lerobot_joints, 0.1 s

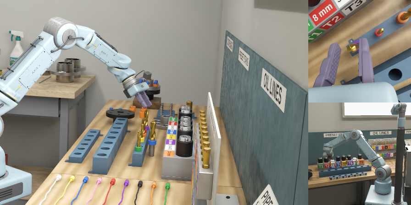R joints 23 37 17 84 -78 71 -98, 635 -243 152, 10 -64 -76, -99 -15 0, 30. Torso joints 471. Base. Camera -975 -1392 563, 81 56 -20, 58 -82 6
{"j1.pos": 22.5, "j2.pos": 36.9, "j3.pos": 16.7, "j4.pos": 84.2, "j5.pos": -77.6, "j6.pos": 71.2, "j7.pos": -97.9, "grip.pos": 42, "t1.pos": 470.8, "forward.pos": 0.0, "left.pos": 0.0, "turn_left.pos": 0.0}

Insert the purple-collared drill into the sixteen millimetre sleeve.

{"j1.pos": 22.5, "j2.pos": 37.3, "j3.pos": 16.6, "j4.pos": 83.9, "j5.pos": -77.6, "j6.pos": 71.1, "j7.pos": -97.8, "grip.pos": 36, "t1.pos": 470.8, "forward.pos": 0.1, "left.pos": 0.0, "turn_left.pos": 0.0}
